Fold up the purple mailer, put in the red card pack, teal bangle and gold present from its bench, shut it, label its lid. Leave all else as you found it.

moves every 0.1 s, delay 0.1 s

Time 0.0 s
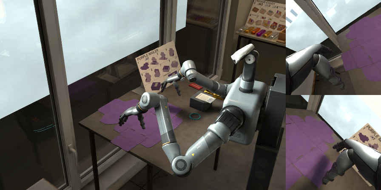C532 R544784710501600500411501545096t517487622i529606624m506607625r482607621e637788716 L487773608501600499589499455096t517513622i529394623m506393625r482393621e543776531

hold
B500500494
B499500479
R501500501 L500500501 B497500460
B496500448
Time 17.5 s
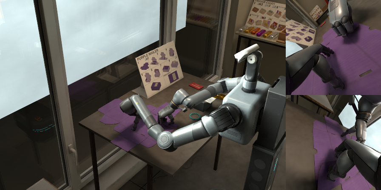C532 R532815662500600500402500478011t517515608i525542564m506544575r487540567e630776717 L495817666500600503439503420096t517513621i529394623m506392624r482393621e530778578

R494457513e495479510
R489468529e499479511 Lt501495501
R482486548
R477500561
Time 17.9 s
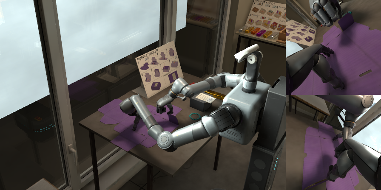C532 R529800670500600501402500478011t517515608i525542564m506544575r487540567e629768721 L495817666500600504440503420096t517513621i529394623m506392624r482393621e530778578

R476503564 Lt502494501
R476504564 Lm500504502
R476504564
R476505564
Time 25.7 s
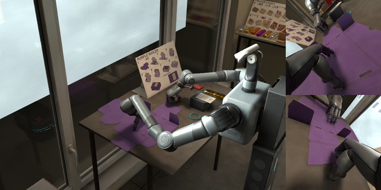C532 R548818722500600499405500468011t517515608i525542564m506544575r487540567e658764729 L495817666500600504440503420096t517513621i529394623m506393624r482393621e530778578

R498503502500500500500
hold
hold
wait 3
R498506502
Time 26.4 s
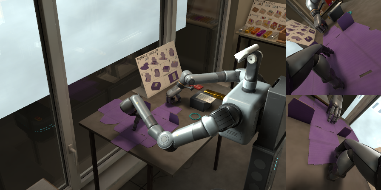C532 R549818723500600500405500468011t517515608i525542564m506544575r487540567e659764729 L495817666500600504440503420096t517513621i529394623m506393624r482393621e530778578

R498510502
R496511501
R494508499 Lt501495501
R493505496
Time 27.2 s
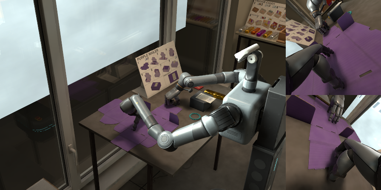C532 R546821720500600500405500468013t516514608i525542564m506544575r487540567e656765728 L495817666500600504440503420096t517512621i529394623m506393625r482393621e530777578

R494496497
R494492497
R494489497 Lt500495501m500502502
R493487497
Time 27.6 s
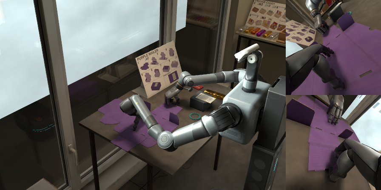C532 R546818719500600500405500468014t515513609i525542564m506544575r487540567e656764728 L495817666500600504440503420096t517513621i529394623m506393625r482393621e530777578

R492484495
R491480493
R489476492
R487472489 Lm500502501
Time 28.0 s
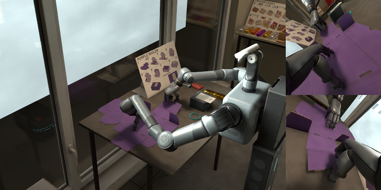C532 R544810717500600500405500468013t515513609i525542564m506544575r487540567e655762729 L495817666500600504440503420096t517513621i529394623m506393625r482393621e530777578

R484470486
R481470482
R479470479
R476472475
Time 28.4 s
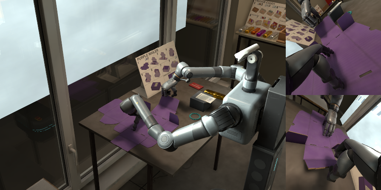C532 R539796711500600500405500468012t516514608i525542564m506544575r487540567e649758730 L495817666500600503440503420096t517513621i529394623m506393624r482393621e530777578

R474476473
R472481471 Lt501496501
R471486471
R471492471
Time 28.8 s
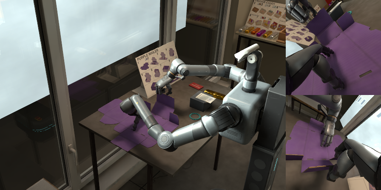C532 R529786698500600500405500468012t516515608i525542564m506544575r487540567e637756728 L495817666500600503440503420096t517513621i529394623m506393624r482393621e530777578

R472497472e471495490 Lm500502503
R474502474
R477506477
R485506487
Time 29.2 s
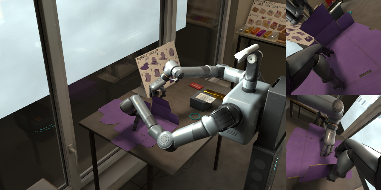C532 R518784686500600500405500468011t517515608i525542564m506544575r487540567e624754724 L495817666500600504440503420096t517512621i529394623m506393625r482393621e530777578

hold
Lm500503502
R497503503 Lt501496501
hold
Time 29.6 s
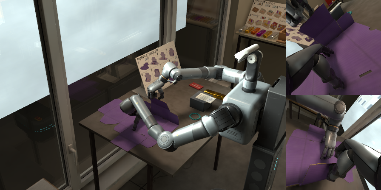C532 R517784683500600500405500468011t517515608i525542564m506544575r487540567e621755722 L495817666500600504440503420096t517512621i529394623m506393625r482393621e530777578

R496502502 L501520499
R496493502500499500500 L501507500m500503501
R496484501500496500500 L502492497496499500500
R493483498500485500500 L503480483496493500500
R492487494500475500500 L503472464497486501500t500502500m500500499
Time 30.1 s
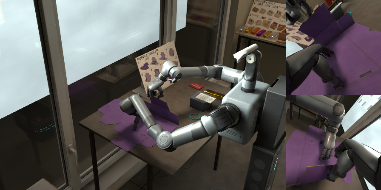C532 R515781684500600500406500466011t517515608i525542564m506544575r487540567e620753722 L495816666501600502440502420096t518509622i529394623m506395626r482393621e530777577

R492492492500475500500 L504479447498480501500t499504500m500498499
R492497493500481500500 L505487439499476500500
R495500497500490500500 L505491437498475499500
L505491439498476499500
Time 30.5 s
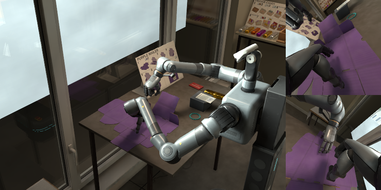C532 R512777681500600500422500437011t517515608i525542564m506544575r487540567e613750718 L497806646499600499465499406096t517512622i529394623m506394625r482393621e534780554

R502500502 L505492450498480500500
R502500502500500500500 L504495462498485500500
L502498480499492499500
L500500493
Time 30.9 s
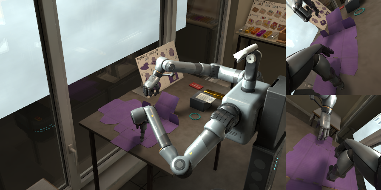C532 R512777681500600500424500435011t517515608i525542564m506544575r487540567e613750718 L499803624500600497495497400096t517513622i529394623m506394625r482393621e544779533

hold
hold
hold
hold
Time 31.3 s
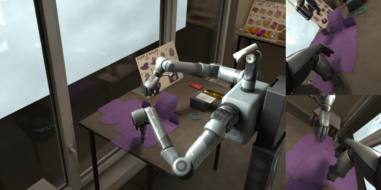C532 R511777682500600500424500435011t517515608i525542564m506544575r487540567e613750718 L499803622501600496497496400096t517513622i529394623m506394625r482393621e545779532

R501500500
R502499499
R502498499
R502498499
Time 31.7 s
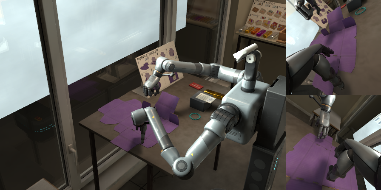C532 R512777681500600500424500435011t517515608i525542564m506544575r487540567e613750718 L499803622501600496497496400096t517513622i529394623m506394625r482393621e545779532

hold
hold
hold
Ri500499502
Rt500497506i499495520m500500508r500499503
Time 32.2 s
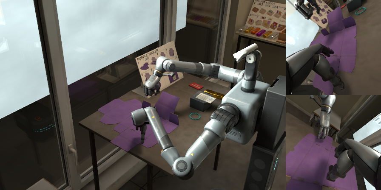C532 R512777681500600500424500435011t517515608i525542564m506544575r487540567e613749718 L499803622501600496497496400096t517513622i529394623m506394625r482393621e545779532

Rt500489513i499508548m500510528r501498518
Rt500478514i502543558m500537545r499520545
Rt500476508i505561539m500560539r496553550
Ri505556510m500545520r495566532
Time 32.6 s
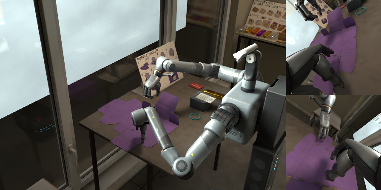C532 R512777681500600500424500435049t517499623i525563623m506564615r487546602e613749718 L499803622501600496497496400096t517513622i529394623m506394625r482393621e545779532

R500500500m500526502
Rt500497499i501512497m500512499r498519498
Rr499507499
hold
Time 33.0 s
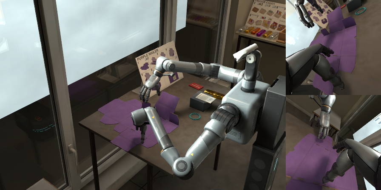C532 R512777681500600500424500435096t517488622i529606624m506605625r482604621e613749718 L499803622501600496497496400096t517513622i529394623m506394625r482393621e545779532

Lm500510500r500504501
Lm500532493r502523499
Li500501500m500557469r505557482
Lm500549454r504559457
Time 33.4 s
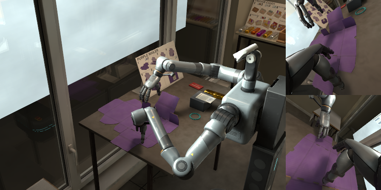C532 R512777681500600500424500435096t517487622i529604624m506607625r482607621e613749718 L499803622501600496497496400091t517513622i529394624m506417621r483409621e545779532

Lm500527460r502539452
hold
Lm500501493r500502488
Lr500500494
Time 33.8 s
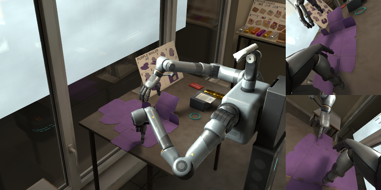C532 R512777681500600500424500435096t517487622i529604624m506607625r482607621e613749718 L499803622501600496497496400070t517513622i529395624m506456576r487461572e545779532

Lr500499495
hold
R499503500t500511502i500496501m500496500r500495500 L500502500t500496501i499509501
R497511499500498500500t500512502i499490501m500490500r501490500 L500505500500499501500t500491502i499515502
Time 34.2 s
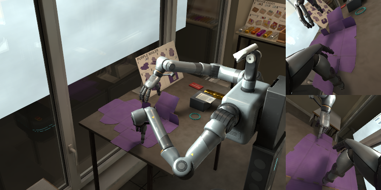C532 R512777681500600500424500435096t517487622i529604624m506607625r482607621e613749718 L499803622501600496497496400070t517512622i529395624m506456575r487460567e545779532

R495520498500496500500i499490500m500488500r501489500 L500508500t500490501i499515497
R493527498500494500500t500506500i499492499m500489500r501490499 L500509500501500500500t500489500i499513492
R492531498500494500500t500504500i500499499m500495500r500496500 L500509500t500489495i499512485
R492530498500495500500i500499500m500499500r500497500 L500509500501500500500t500488489i500506491
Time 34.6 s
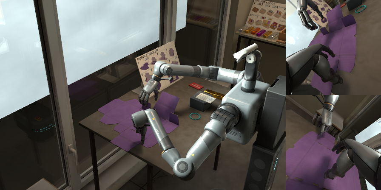C532 R510786680500600499429500430076t517500624i528592625m506594625r483594621e611752716 L499806622500600497497497400047t517499623i527416619m506456575r487460567e546780531

R494528498500496500500m500498500 L500509500t500488485i500503493
R496526498500496500500 L501509500t500490494i500504499m500500499
R497526499r500499500 L501509500501500500500t500503502i500500499m500501500
R498526499 L500509500t500499498i500500499m500501500
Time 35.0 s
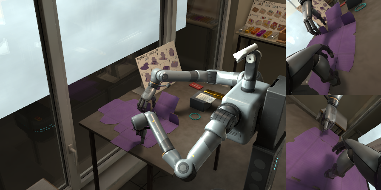C532 R507798679501600499433500425073t517502624i528592625m506591625r483592621e609757712 L499810622500600498497498400029t517485612i527423610m506456575r487460567e548782531

R499525500501499500500e500507497 L500509500501499501500t501491496i500508497m500500499r500500498
R500523500e501506498 L500509500t500501498i500500499m500499500r500500499
R500521500e501507497 L501509500t500501497i500499500r500500501
R500521500e501509496 L500509500m500500501r500500501
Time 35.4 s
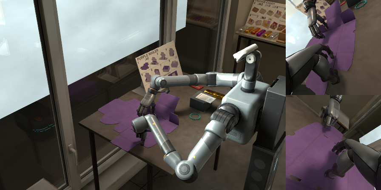C532 R507809679501600500434500425073t517502624i528591625m506591625r483592621e608760710 L499814622500600499498499400026t517484611i527425609m506456574r487460566e550783531

R500518501e501507497 L500509500501500500500
R500511500 L500509500
R500503500 L501507500
L501504500
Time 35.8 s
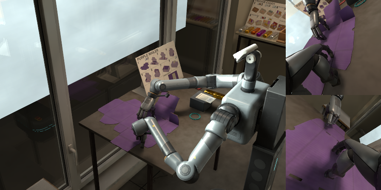C532 R507815679501600500434500425073t517502624i528591625m506591625r483592621e608763709 L499818622500600500498500400029t517485608i527423609m506456575r487460567e551784531

R501499500
hold
hold
Li499507503
hold
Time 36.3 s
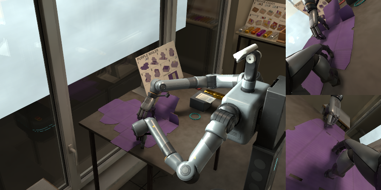C532 R507815679501600500434500425073t517502624i528591625m506591625r483592621e608763709 L499819622500600500498500400029t517485608i527423609m506456575r487460567e551785531

Li499512495
Li499513495
Li499512494
Li499511493
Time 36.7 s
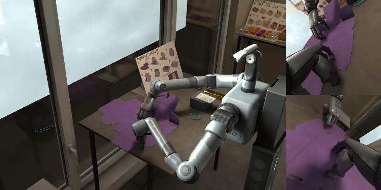C532 R507815679501600500434500425073t517502624i528591625m506591625r483592621e608763709 L499819622500600500498500400022t517485608i526436607m506456575r487460567e551785531

Li499511492
Li499510492
Li500509491
Li500508491
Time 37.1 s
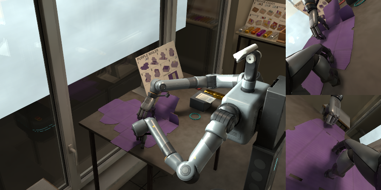C532 R507815679501600500434500425073t517502624i528591625m506591625r483592621e608763709 L499819622500600500498500400015t517485608i524450598m506456575r487460567e551785531

Li500507491
Li500506490
Li500505490
R500503500 Li500505490
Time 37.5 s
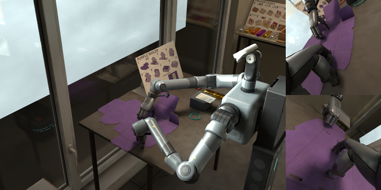C532 R507815679501600500434500425073t517502624i528591625m506591625r483592621e608763709 L499819622500600500498500400011t517485608i524460586m506456575r487460567e551785531

R500506500 Li500504490
R500507500 Li500502491
R500507500 Li500500494
R501509501m500501500 Li500498496
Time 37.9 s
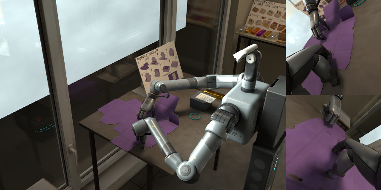C532 R507816679500600500434500425073t517502624i528591625m506591624r483592621e608764709 L499819622500600500498500400008t517485608i524465573m506456575r487460567e551785531

R501512501 Li501497496
R501515501m500502501
R501516501 Li501497497
R501517501t500501500 Li501497497
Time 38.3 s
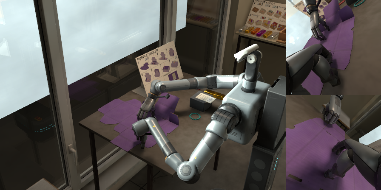C532 R507816679499600500434499425073t517501623i528591625m506590624r483592621e608764708 L500818622499600500498500400010t517485608i524462568m506456575r487460567e551785531

Rm500503501
R501517502m500504501 Li500498498
Rt500502500
L497502501
R501519502m500505502 L496505500
Rt500503501 L495509499
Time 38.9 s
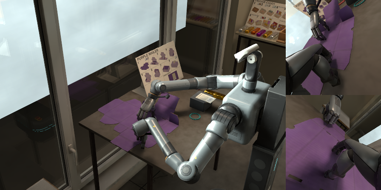C532 R507816679499600500434499425073t517501623i528591625m506590624r483592621e608764708 L500819622499600500498500400012t517485608i525458564m506456575r487460567e551785531

R501520502 L496509501
Rm500506501 L499507504
L501505507
Rm500507501 L504505509
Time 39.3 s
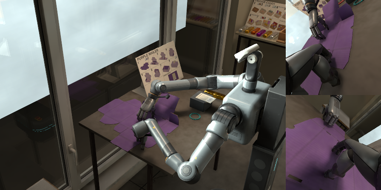C532 R507816679499600500434499425073t517501624i528591625m506590624r483592621e608764708 L500821622499600500498500400011t517485608i525458564m506456575r487460567e552785531

Rt500504500 L505504510
Ri500501499m500507501 L504504509
Rm500508501 L502504507
Rt500504501
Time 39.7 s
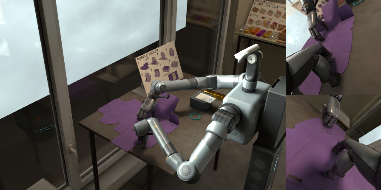C532 R507816679499600500434499425073t517501623i528591624m506590624r483592621e608764708 L501820624499600500498500400013t515487608i525458564m506456575r487460567e551786532

Rt500505501i500501500m500509502
hold
R501520502i500500501m500510502 L501505506
Rt500506501
Rm500510502 L501504506
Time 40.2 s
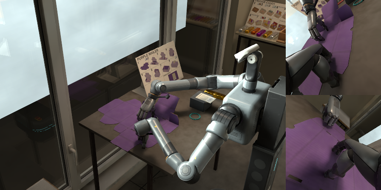C532 R507816679499600500434499425073t517501624i528592625m506590624r483592621e608764708 L502820624499600499498499400014t514487608i525458564m506456575r487460567e551786532

Rm500511502 L501500506
L501496506
L501492506
L502489507
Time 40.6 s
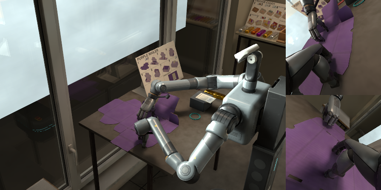C532 R507816679499600500434499425073t517502624i528592625m506590624r483592621e608764708 L502819625499600500498500400014t514488609i525458564m506456575r487460567e551786532

Rm500512502 L503488508
Ri500499500 L505486510
Rt500503500m500507501 L507485513
Rt501505500i500497500m500501500 L509485517
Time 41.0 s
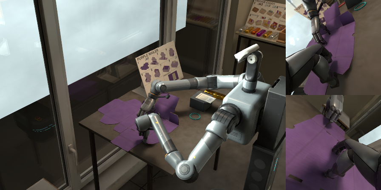C532 R507816679498600500434499425073t516502624i528591625m506590625r483592621e608764708 L503812626499600500498500400015t514488609i525458564m506456575r487460567e549784532

Rt501510500i500495500m500499500 L512487520
Ri500494500m500499500 L515491522
Rt501510501i500496501 L515495523
R501521502t501508501i500497501m500500501 L516501524e499508513
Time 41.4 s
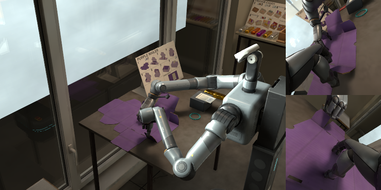C532 R507816679499600500434499425073t516501623i528591624m506589624r483592621e608764708 L509805633498600500498500400013t515486608i525458564m506456575r487460567e546783535

Rt501506501i500498501m500501501 L515507523
Rt501505500 L513508521
Ri500499500 L512513519
R501521502t501504501 L510517517
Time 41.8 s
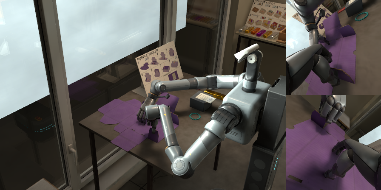C532 R507816679499600499434499425073t516501623i528591625m506590624r483592621e608764708 L516807642499600500498500400012t517485608i525458564m506456575r487460567e545786540

Rt501503501 L507520513
L505521511
L503523508
L501522506
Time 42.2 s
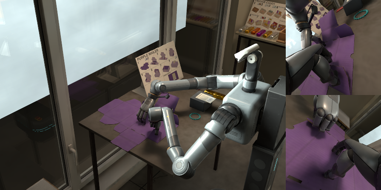C532 R507816679499600500434499425073t516500623i528590625m506589624r483592621e608764708 L520814647499600500498500400011t517485608i525458564m506456575r487460567e547789543

Ri500501500m500502500 L499514503
L498506502
hold
hold
Rm500502501 L497491501
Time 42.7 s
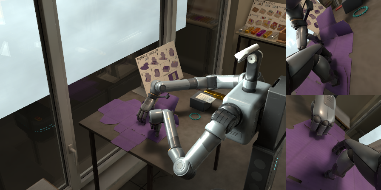C532 R507816679499600500434499425073t516500623i528590625m506589624r483592621e608764708 L521818648499600500498500400011t517485608i525458564m506456575r487460567e548791543

L498476501
R502521502 L498466502
Rt500503500 L498466501500497499500
L499475499500489499500
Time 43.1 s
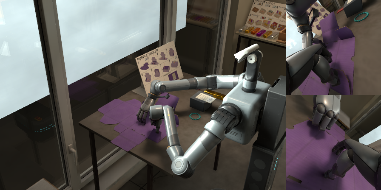C532 R507816679499600500434499425073t516500623i528590625m506589624r483592621e608764708 L521809648499600500498500400011t517485608i525458564m506456575r487460567e545788544

L502486497500481499500
L505494494500472499500e512510496
L506497493500464500500e515514499
L506500493500463500500
